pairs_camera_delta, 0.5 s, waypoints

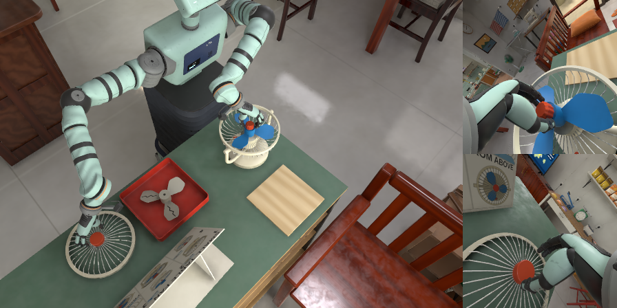R -451 267 1162, -1 53 85, -55 71 -45, 58, tips 12 4 105, 18 74 106, 3 75 106. L 68 -107 1304, 0 53 85, -100 -3 1, 36, tips 13 -15 105, 18 -63 105, 3 -64 105. Base. Camera 1230, 1 -53 -85

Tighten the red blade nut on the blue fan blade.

R: position x=-1 y=+0 z=+0 rotation rx=+0.1 ry=+0.0 rz=+0.0 grip=+1 thumb thumb_x=+0 thumb_y=+0 thumb_z=+0 index index_x=+0 index_y=+0 index_z=+0 middle middle_x=+0 middle_y=+0 middle_z=+0 | L: position x=-1 y=+1 z=+0 rotation rx=+0.1 ry=+0.1 rz=+0.2 grip=-10 thumb thumb_x=+0 thumb_y=-5 thumb_z=+0 index index_x=+0 index_y=+5 index_z=+0 middle middle_x=+0 middle_y=+5 middle_z=+0 | base forward=+0 left=+0 turn_left=+0.0
